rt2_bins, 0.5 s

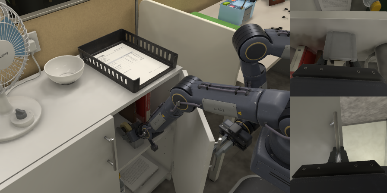R 267 172 693, 15 95 -27, -99 15 0, 12. L 691 186 478, 70 -7 -71, 9 100 0, 58. Camera 8 794 1450, 54 -56 -63, -72 -70 0

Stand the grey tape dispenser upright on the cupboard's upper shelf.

0 128 128 128 128 128 128 255 128 127 127 127 128 128 84
